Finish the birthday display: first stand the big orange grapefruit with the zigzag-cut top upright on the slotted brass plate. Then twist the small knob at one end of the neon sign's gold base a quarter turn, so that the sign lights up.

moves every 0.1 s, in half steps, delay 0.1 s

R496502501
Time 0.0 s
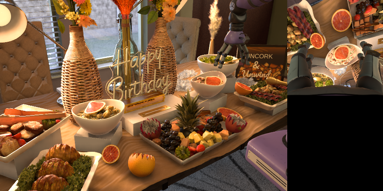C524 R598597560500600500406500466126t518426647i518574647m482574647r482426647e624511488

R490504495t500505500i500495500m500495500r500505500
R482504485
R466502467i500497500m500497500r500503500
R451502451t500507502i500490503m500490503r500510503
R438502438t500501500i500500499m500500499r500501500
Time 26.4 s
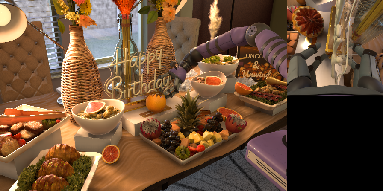C524 R519634568431563464443484581065t518456647i518536647m482520646r482468648e609561536

Rm500509500
R499504503m500506498
Rm500506498
Rm500504498
Rm500499500
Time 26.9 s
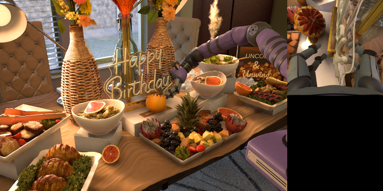C524 R520634567431563464444484581065t518456647i518536647m482529645r482468648e610560536

Rm500496501r500500499
Rm500496502
R499506504m500497502r500499499
hold
hold
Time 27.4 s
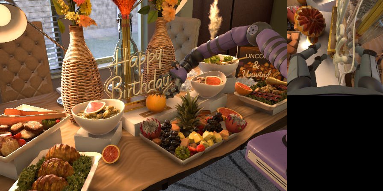C524 R520634567431563464443484581065t518456647i518536647m482528646r482468647e610560536

hold
Rm500492500r500510500
Rm500487497r500508501
Rm500487497r500508501
Rm500487496r500509500
Rm500489497r500510499
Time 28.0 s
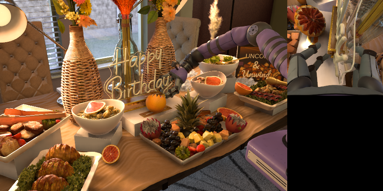C524 R520635568431563464443484581065t518456647i518536647m482515644r482475648e610561536

Rm500489496r500510499
Rm500488495r500510498
Rm500488494r500510498
Rm500488494r500510498
hold
hold
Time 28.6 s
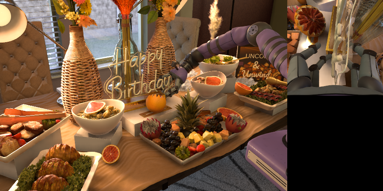C524 R520635567431563464443484581065t518456647i518536647m482508643r482483648e610561536

R494514502r500510497
R494526500
R494534502
R495542504
R495548504
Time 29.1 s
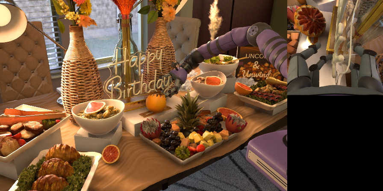C524 R520635567430562464444484581065t518456647i518536647m482509642r482484646e610561536

R495552504
R496552506
R496550508m500488495
R496540508r500504500
R496532508
R496530508
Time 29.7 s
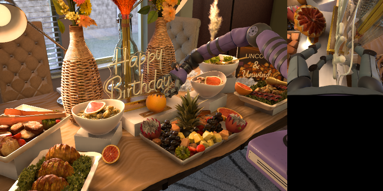C524 R520635567431563464444484581065t518456647i518536647m482511643r482485645e609562536

hold
hold
Rm500500501r500493500
Rm500500501r500494499
Rm500499500r500494499
Rm500499499r500490501
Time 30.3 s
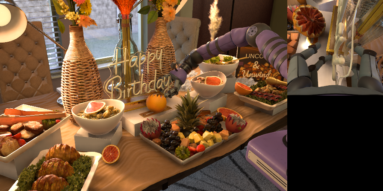C524 R520636567431563464443484581065t518456647i518536647m482512644r482482642e609562536

Rr500493502
Rr500499502
hold
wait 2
Rm500504500r500496501
Rm500507499r500492502
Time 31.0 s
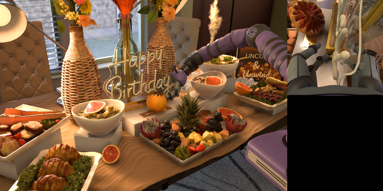C524 R520638567431563464444483581064t518456647i518536646m482511643r482475646e610563537

hold
Rm500502500r500497500
Rm500499500r500501499
Rr500503499
Rm500498500r500502500
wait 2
R497496503
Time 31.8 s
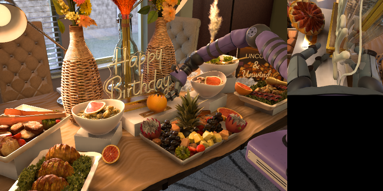C524 R520638567430562464444483581064t518456647i518536646m482515642r482470647e610563537

R497484505
R496478506m500499502
R494482508m500498502
R491490511m500497502
R490498514500500500500m500498502
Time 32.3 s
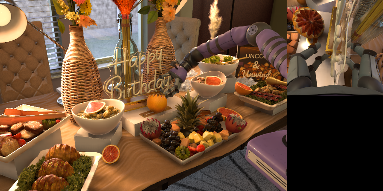C524 R519633568431563464443484581065t518456647i518536646m482513644r482471647e609561536

R489506512m500500502
R492512509
R496520506
R497526503
R497530503
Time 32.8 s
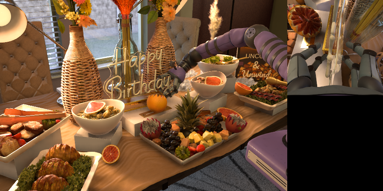C524 R519636570431563464443483581065t518456647i518536646m482513646r482470647e608564536

R495530504
R495518504r500501500
Rr500501500
Rr500501500
hold
R497508505r500501501
R499502503
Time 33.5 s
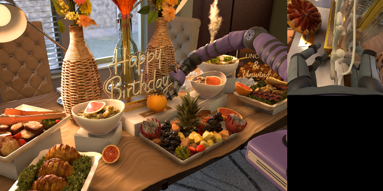C524 R518639569431563464443484581065t518456647i518536646m482513646r482471646e608566537

R500496500
R500490500r500500501
R498488501r500499500
R497488503
R496492506
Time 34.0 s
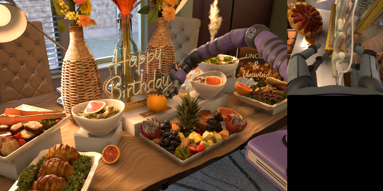C524 R519636569431563465444483581065t518456647i518536646m482513646r482471647e609563536

R496496506r500500499
hold
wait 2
Rm500487495r500506502
hold
Rm500487494r500507501
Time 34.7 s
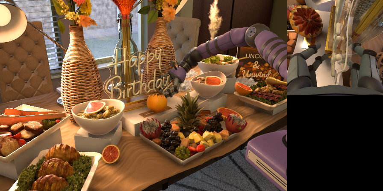C524 R519635569431563464444483581065t518456647i518536646m482512646r482471647e609562536

Rm500488494r500509500
Rm500488493r500510499
Rm500488493
R497506503m500488493
hold
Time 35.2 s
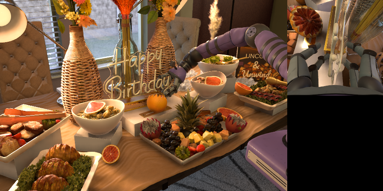C524 R519634569431563464443484581065t518456647i518536646m482503642r482477649e609562536

hold
hold
hold
hold
hold
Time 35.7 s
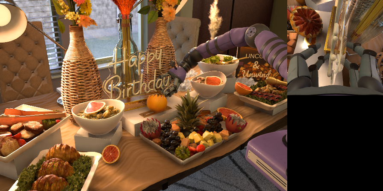C524 R519634569431563464443484581065t518456647i518536646m482502642r482477649e608562536

hold
hold
hold
hold
hold
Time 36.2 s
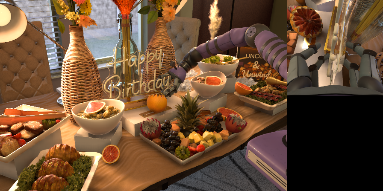C524 R519634569431563464443484581065t518456647i518536646m482502642r482477649e608562536

hold
hold
hold
hold
hold
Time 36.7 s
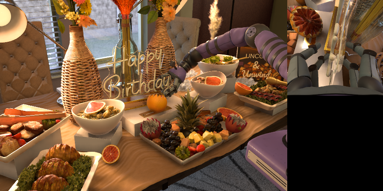C524 R519634569431563464443484581065t518456647i518536646m482502642r482477649e609562536

hold
hold
hold
hold
hold
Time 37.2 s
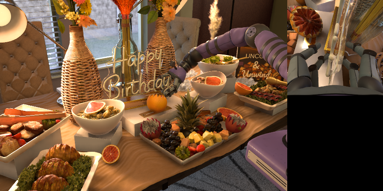C524 R519634569431563464444484581065t518456647i518536646m482502642r482477649e609562536

hold
hold
hold
hold
hold
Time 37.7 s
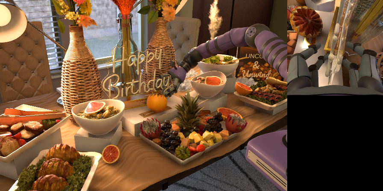C524 R519634569431563464444484581065t518456647i518536646m482502642r482476649e609562536

hold
hold
hold
hold
hold
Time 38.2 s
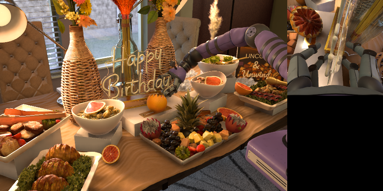C524 R519634569431563464444484581065t518456647i518536646m482502642r482476649e609562536

hold
hold
R499506503500498500500
R499506503500496500500
R499506503502494499500
R498506501502492499500
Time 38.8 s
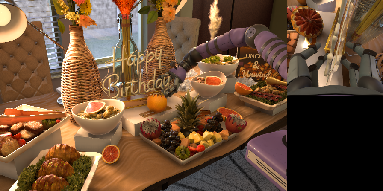C524 R519634569431563463442484580065t518456647i518536646m482502642r482476649e608563536

R498506501500494500500
R499506503500494500500
R499506503500494500500
R497506503500494500500
R497506503502494499500
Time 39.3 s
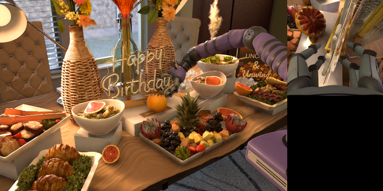C524 R519634568434563459437484576065t518456647i518536646m482501641r482476649e607565537

R499506503502494499500
R499508503500494500500
R498508501500492500500r500507499
R498508501500492500500
R498508501502494499500
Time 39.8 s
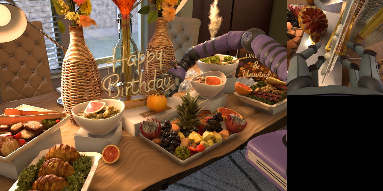C524 R520634568436562455433484573065t518456647i518536646m482501641r482475650e606568537

hold
R496508501500496500500
hold
hold
hold
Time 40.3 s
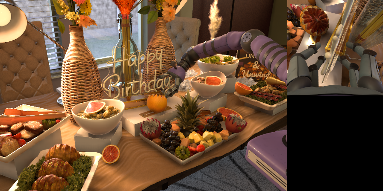C524 R520634567436562454432483571065t518456647i518536646m482501641r482475650e605568537

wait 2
Rm500510504r500498500
Rm500511504r500496500
Rm500512504r500495500
Rm500510503r500495500
Rm500507501
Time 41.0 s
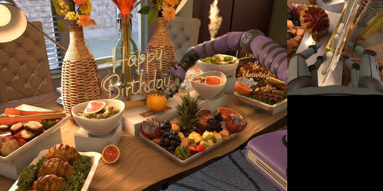C524 R520635567437563454432483571065t518456647i518536646m482511645r482471650e605568537

Rm500508501r500501500
Rm500508500r500503500
Rm500507500r500504500
Rm500504500
Rm500499500
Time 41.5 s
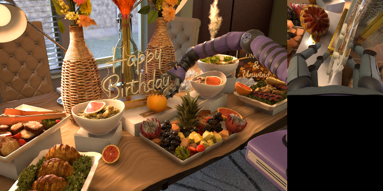C524 R520635567437563454432483571065t518456647i518536646m482520645r482473650e605568537

Rm500495500
Rm500493501
Rm500494500
Rm500499501r500498498
R496504499r500497498
R494504496m500503501
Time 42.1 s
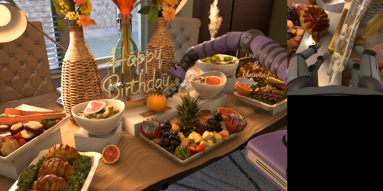C524 R520635567437562454432483571065t518456647i518536646m482514646r482473649e605568537

Rr500498499
Rm500504501r500499499
Rm500506502
Rm500507502
Rm500507502
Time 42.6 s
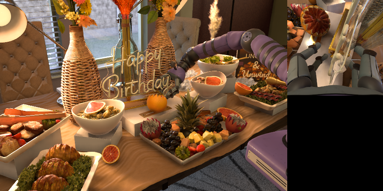C524 R520635566437563454432483571065t518456647i518536646m482516646r482471647e605568537

hold
Rm500502501
Rm500498500
Rm500494499
Rm500500499r500509500
Rm500487496r500506502
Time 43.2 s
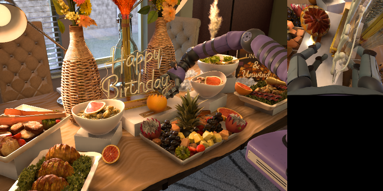C524 R519635566437563454432483571065t518456647i518536646m482518648r482471647e605568537

Rm500487495r500506501
Rm500487495r500508500
Rm500487494r500509499
Rm500488494r500509499
Rm500488494r500509499
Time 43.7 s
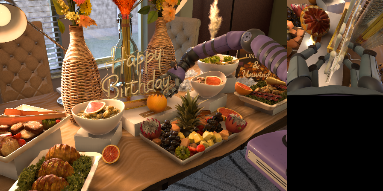C524 R519635566437562454432483571065t518456647i518536646m482507643r482479648e605568537

Rm500488494r500510498
Rm500489494r500511498
hold
hold
Rm500490495
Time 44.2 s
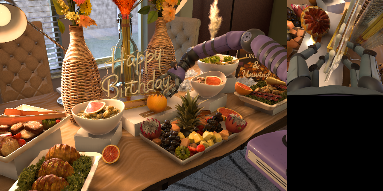C524 R519635566437562454432483571065t518456647i518536646m482506643r482479650e605568537

hold
hold
hold
hold
hold
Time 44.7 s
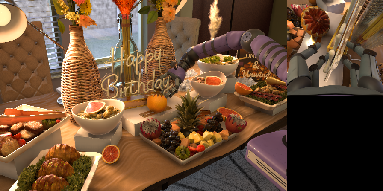C524 R519635566437562454432483571065t518456647i518536646m482506643r482479650e605568537

hold
hold
hold
hold
hold
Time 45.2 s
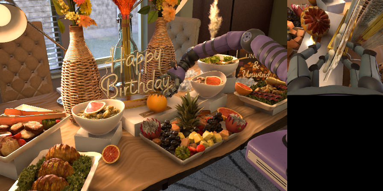C524 R519635566437562454432483571065t518456647i518536646m482506643r482479650e605568537

hold
hold
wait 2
R499506504
R502506506
R504506507
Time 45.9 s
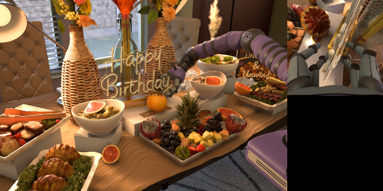C524 R520635566437562454432483571065t518456647i518536646m482506643r482479650e605568537

R506506506
R506504506
R504504507
R504504507
R504504507
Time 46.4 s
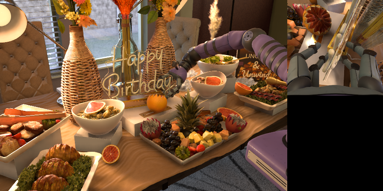C524 R522635567437562454432483571065t518456647i518536646m482506643r482479650e607567537

R506504506
R504504507
R502504506
hold
hold
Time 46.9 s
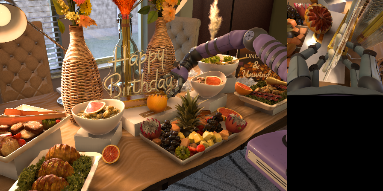C524 R523635567437562454432483571065t518456647i518536646m482506643r482479650e608567537

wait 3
Rm500508501r500497500
Rm500507500r500495500
Rm500506499r500494500
Rm500508501
Rm500504503r500499499
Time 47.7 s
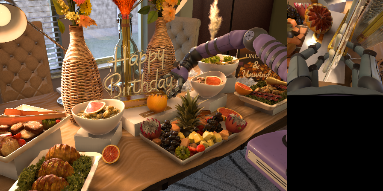C524 R523635567437563454432483571065t518456647i518536646m482512642r482474650e608566537

Rm500501502r500500498
Rm500499502r500500498
Rm500498502r500500498
Rm500500502
hold
Rm500502501
hold
R497504503499500498500m500503501
R499502503498500494500
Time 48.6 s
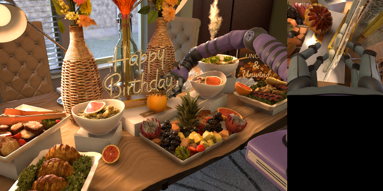C524 R523635567437563454432483571065t518456647i518536646m482514647r482474647e608566537

R499498503498500488500m500503501
R501496502498500486500m500501500
R503498501498500488500m500499499
R501500502m500498499
R497502503499500496500
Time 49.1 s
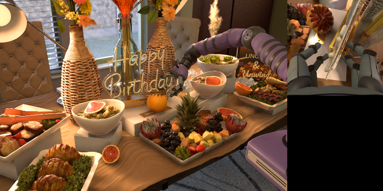C524 R525634567443567453431490571065t518456647i518536646m482516647r482474647e605565536

hold
hold
Rr500508499
Rr500513496
Rr500513496
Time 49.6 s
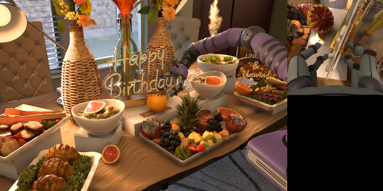C524 R525633567444568453430492571065t518456647i518536646m482515647r482475647e605565536

Rr500513496
Rr500511496
Rm500499500r500512495
Rm500497500r500513494
Rm500494499
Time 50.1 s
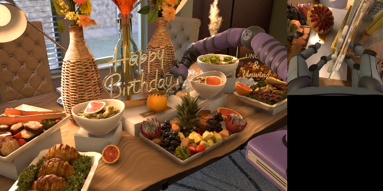C524 R525633567444568453431492571065t518456647i518536646m482517647r482488643e605565536

Rm500492498r500512494
Rm500488497r500512494
Rm500487496
hold
hold
hold
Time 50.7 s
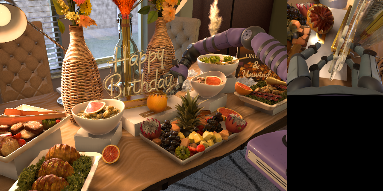C524 R525633567444568453431492572065t518456647i518536646m482517648r482490643e605565536

hold
R496502501
hold
hold
hold
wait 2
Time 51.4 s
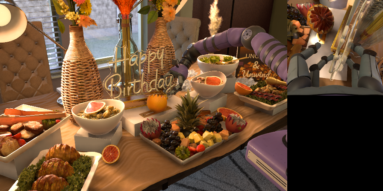C524 R525633566444568453431492572065t518456647i518536646m482517648r482490643e605564536

hold
Ri500490500m500495498
Rm500493497
Rm500491496
Ri500493500m500488496
Ri500490499m500487495
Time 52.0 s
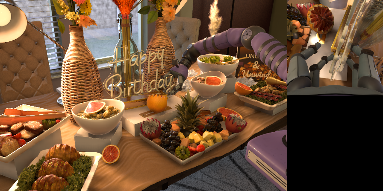C524 R525633566444568453431492572058t518456647i518530647m482518647r482490643e605564536

Ri500489499
hold
hold
hold
Ri500491498m500498500
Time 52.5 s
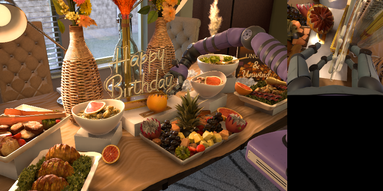C524 R525633566443568453431492572055t518456647i518527647m482516646r482489643e605565536

Ri500490499m500497501
Rm500496501
Ri500490498m500493500
Rm500491498
Rm500489496
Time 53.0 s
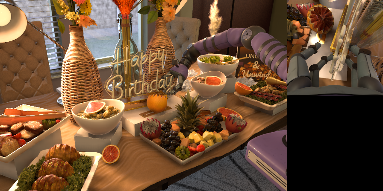C524 R525633567443568453431492572055t518456647i518526648m482516648r482489643e605564536

hold
hold
hold
R493504504
R491504505
R489504506
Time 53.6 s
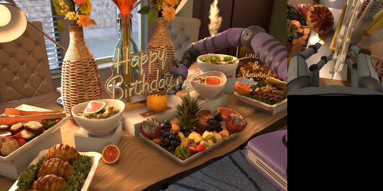C524 R524633567444568453431492572054t518456647i518525648m482515648r482489643e605565536

R490504507
R490504507
R492504507
hold
hold
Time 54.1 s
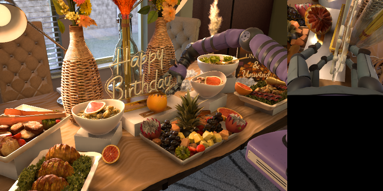C524 R523633567444568453431492572052t518456647i518524647m482515648r482489643e603566536

hold
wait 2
Ri500506500m500499498r500494499
Ri500509500m500500498
Ri500509500m500501498
Ri500504500m500500498r500494498
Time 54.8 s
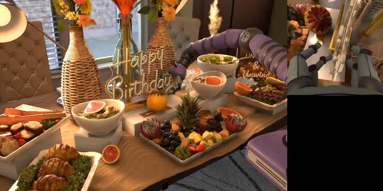C524 R523633567444568453431492571058t518456647i518529647m482515646r482485642e603567536

Ri500498500m500499499r500492500
Ri500496500m500499501r500490502
Ri500496500r500491503
hold
hold
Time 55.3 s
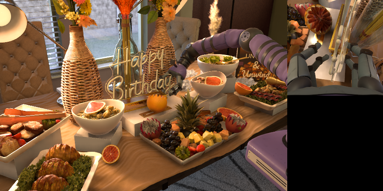C524 R523633567444568453430492571057t518456647i518528647m482515646r482474643e603567536

hold
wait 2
R493506504501506504500
R491508505504512505500r500500501
R491508505506514504500r500500502
R491508505506514506500i500500499r500500502
